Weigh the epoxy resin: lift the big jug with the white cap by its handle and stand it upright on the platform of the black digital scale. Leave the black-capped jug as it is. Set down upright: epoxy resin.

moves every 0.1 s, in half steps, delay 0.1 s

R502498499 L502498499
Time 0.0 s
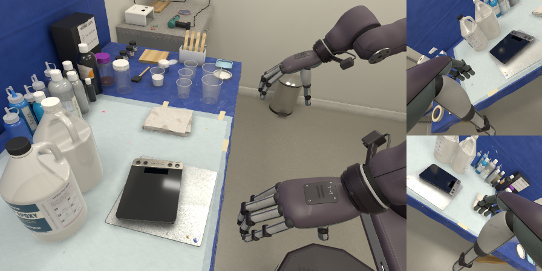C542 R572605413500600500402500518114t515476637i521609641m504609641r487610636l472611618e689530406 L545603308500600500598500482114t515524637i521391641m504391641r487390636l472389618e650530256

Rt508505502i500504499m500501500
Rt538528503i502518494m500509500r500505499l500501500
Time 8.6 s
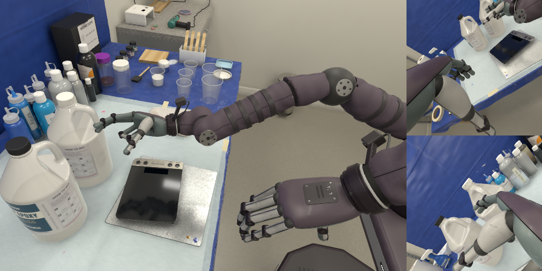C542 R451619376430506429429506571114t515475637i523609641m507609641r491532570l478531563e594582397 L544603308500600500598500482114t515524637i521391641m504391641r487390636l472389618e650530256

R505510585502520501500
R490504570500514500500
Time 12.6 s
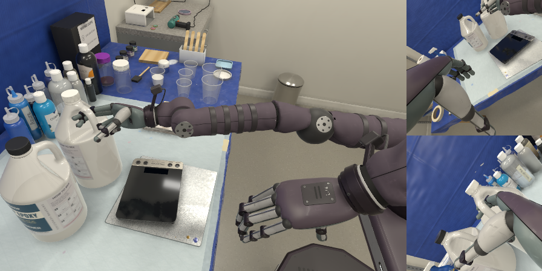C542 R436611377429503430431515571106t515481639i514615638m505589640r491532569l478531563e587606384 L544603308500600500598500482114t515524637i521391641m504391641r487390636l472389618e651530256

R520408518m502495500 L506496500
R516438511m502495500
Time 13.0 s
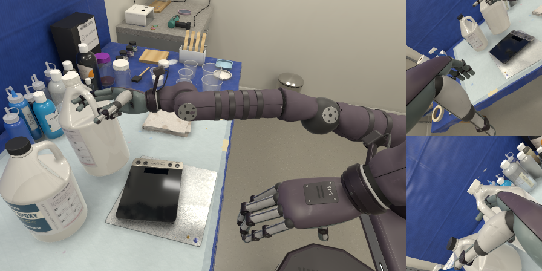C542 R437600380428502431431515571104t515481639i513616638m505584641r491532569l478531563e588598386 L544603308500600500598500482114t515524637i521391641m504391641r487390636l472389618e651530256

R510476501m502495500
Rm501495500
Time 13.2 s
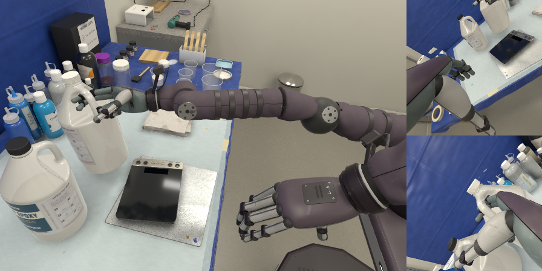C542 R437600380428502430431515571103t515481639i513616638m505582640r491532569l478531563e588598386 L544603308500600500598500482114t515524637i521391641m504391641r487390636l472389618e651530256

Rt500504501i511492503m501499500
Rt500515504i511486504m500495499r500501499l500501498
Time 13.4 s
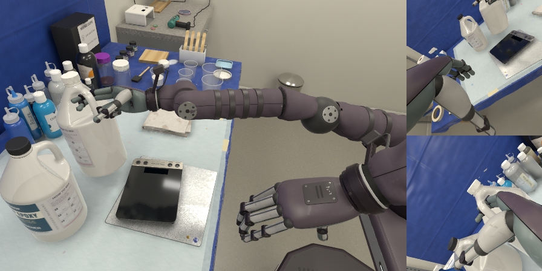C542 R437600379428502430431515571101t515482640i513615638m505580641r491531569l478531563e588598386 L544603308500600500598500482114t515524637i521391641m504391641r487390636l472389618e651530256

R510480503t500529505i510479505m500489497r500501497l500500497
Rt501537503i510474505m500484495r500501496l500500497
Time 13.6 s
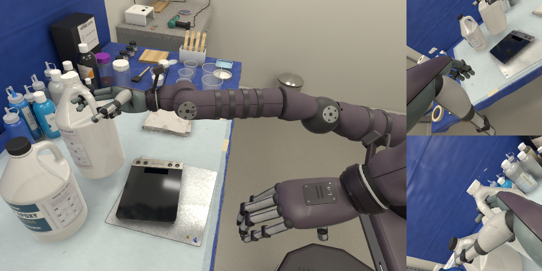C542 R437600379428502430431515571089t515490642i513612639m504578640r491531567l478532561e588598386 L544603308500600500598500482114t515524637i521391641m504391641r487390636l472389618e651530256

Rt501529501r500501496l500501497
Rt501519497i509480502m501490498r500501497l500501497
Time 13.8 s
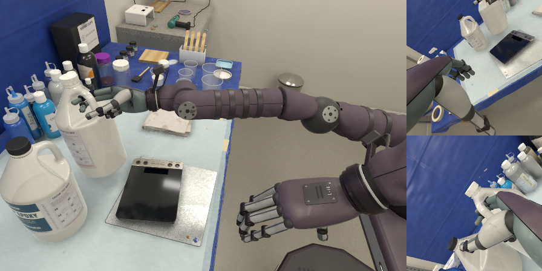C542 R437600379428502430431515571048t516520644i514600641m504566636r491531562l478532559e588598386 L544603308500600500598500482114t515524637i521391641m504391641r487390636l472389618e651530256

Rt501510496i509482500m501493499r500502498l500501497
Rt501506496i509482500m501493499l500501497
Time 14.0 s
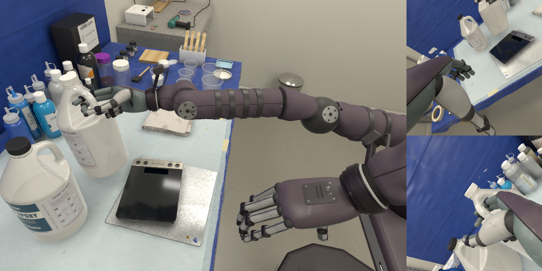C542 R437600379428502430431515571038t516527643i514596641m504563636r491531559l478533557e588598386 L544603308500600500598500482114t515524637i521391641m504391641r487390636l472389618e651530256

Rt501509494i508478498m500486498r500502500l500501497
Rt501517491i508468496m500476496r499503501l500501497
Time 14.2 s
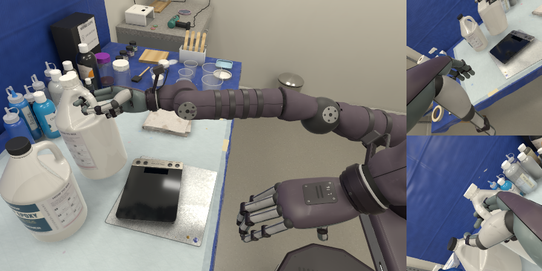C542 R437600379428502430431515571029t517531640i515590641m505560636r492532558l478534555e588598386 L544603308500600500598500482114t515524637i521391641m504391641r487390636l472389618e651530256

Rt501517492i507470496m500477496r499503501
Rt500512494i506474496m501479495r499503503l500501498
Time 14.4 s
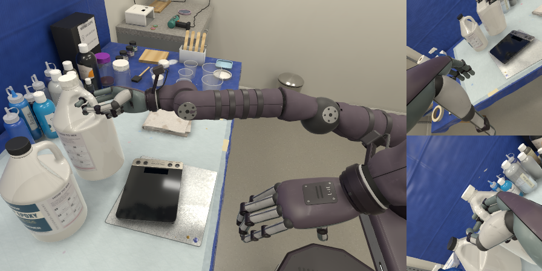C542 R437600379428503430431515571001t518545633i518575639m504548637r491533553l478534553e588598386 L544603308500600500598500482114t515524637i521391641m504391641r487390636l472389618e651530256

Rt500504498i504481496r499503504l499501499
hold
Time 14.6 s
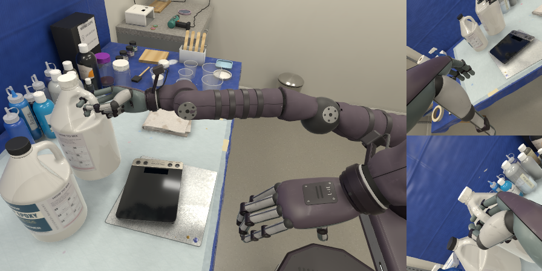C542 R437600379428503430431514571000t518550631i519571639m502544637r491533552l477535552e588598386 L544603308500600500598500482114t515524637i521391641m504391641r487390636l472389618e651530256

Rt500498501m503489494
R510478503510502509500t500499501m503490495
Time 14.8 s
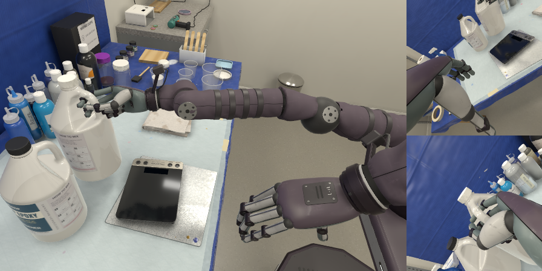C542 R437601379428503430431514571000t518549631i519569638m503542637r491534550l477535552e588598386 L544603308500600500598500482114t515524637i521391641m504391641r487390636l472389618e651530256

hold
Ri502488498
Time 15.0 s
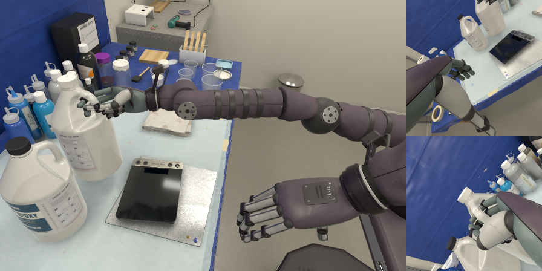C542 R437600379428504430431514571000t518549631i519568638m505543637r490534550l477535552e588598386 L544603308500600500598500482114t515524637i521391641m504391641r487390636l472389618e651530256

Rt499498500i502490498m500490494r500503506l500501499
Rt498491503i502495500m500493497r500504504l500501498
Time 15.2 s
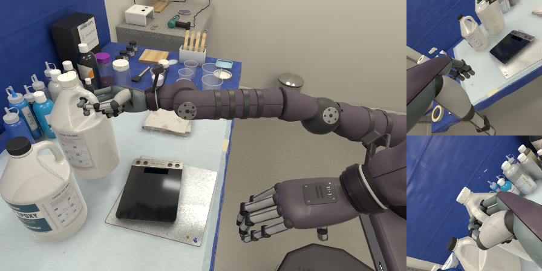C542 R437600379428504431432514572000t519548631i520567638m507543637r490534550l477535552e588598386 L544603308500600500598500482114t515524637i521391641m504391641r487390636l472389618e651530256

Rt498484505i503498500m499496498r500503504l500501498
Rt497479506i503502501m499500500r500503504l500501498
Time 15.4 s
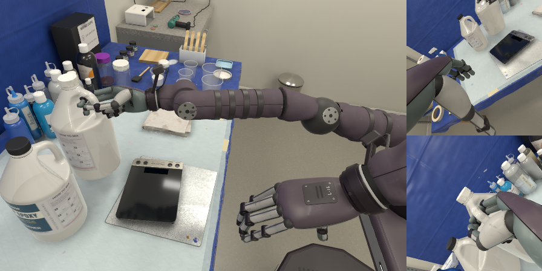C542 R437600379428504431432514572000t518542634i520569639m506544638r491536550l477536550e588598386 L544603308500600500598500482114t515524637i521391641m504391641r487390636l472389618e651530256

Rt497477505i504504501m500502501r500503504l500501499
Rt499496501i504495500m500495498r500501508l501499502
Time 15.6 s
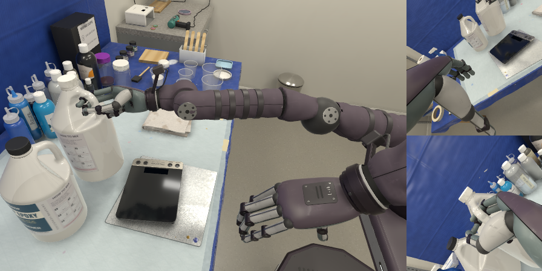C542 R437600379428503430431514571021t516527638i519576640m506549640r491536550l476537549e588598386 L544603308500600500598500482114t515524637i521391641m504391641r487390636l472389618e651530256

Rt501517495i504485497m499487493r500500509l501498504
Rt503529491i503479495m498481489r500500508
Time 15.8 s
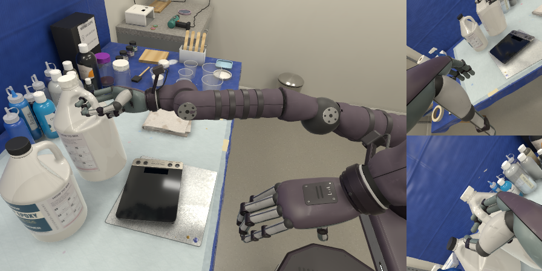C542 R437600379428503431432514572017t516531637i519576640m506550640r491535552l477536552e588598386 L544603308500600500598500482114t515524637i521391641m504391641r487390636l472389618e651530256

Rt502520493r500501506l500500501
Rt501508498i502484497m498484492r499503506
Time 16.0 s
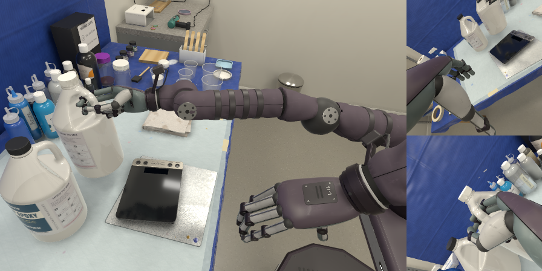C542 R437600379428503431432514572000t518544633i521571639m508547639r491534552l477535553e588598386 L544603308500600500598500482114t515524637i521391641m504391641r487390636l472389618e651530256

Rt498498502i501490499m497488495r499504504l499501498
Rt497490504i501495500m498492497r499503503l499501498
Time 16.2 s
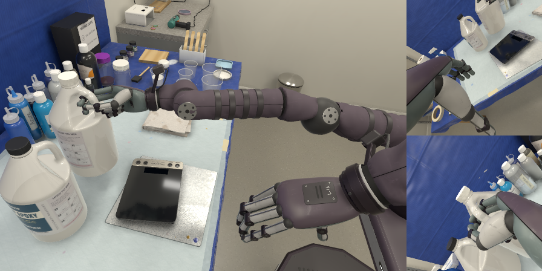C542 R437600379428503431432514572000t519547632i521568638m507545638r491534552l477536553e588598386 L544603308500600500598500482114t515524637i521391641m504391641r487390636l472389618e651530256

Rt498489504i502495500m500493497r499503503l500501498
R511478505t500504498i503487497m499487493r500502506
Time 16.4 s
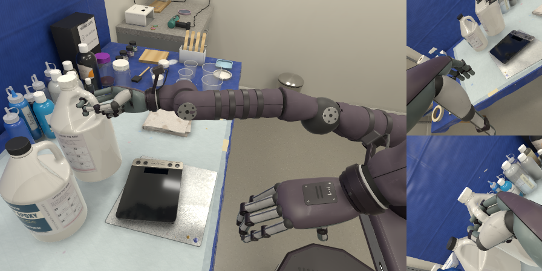C542 R437601379428503430431514571004t517539635i518572640m506546639r491536550l477536551e588598386 L544603308500600500598500482114t515524637i521391641m504391641r487390636l472389618e651530256

Rt501511495i503484496m499486492r500502506
hold
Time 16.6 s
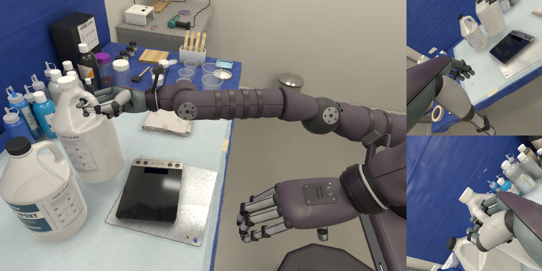C542 R437600379428503431432514571000t517543634i518571639m503543638r491536550l477537550e588598386 L544603308500600500598500482114t515524637i521391641m504391641r487390636l472389618e651530256

Rt500503498i503486497m502490494r499501507l500499501
Rt500499500i503488497
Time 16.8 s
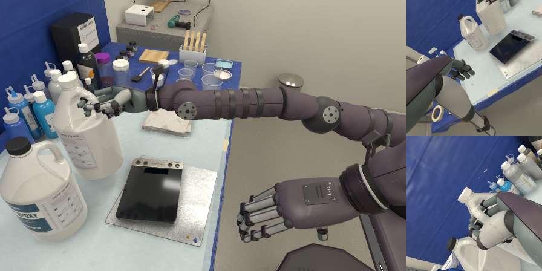C542 R437600380428503431432514572000t518550631i519568638m504542637r491536550l477537550e588597386 L544603308500600500598500482114t515524637i521391641m504391641r487390636l472389618e651530256

hold
Rr500502507
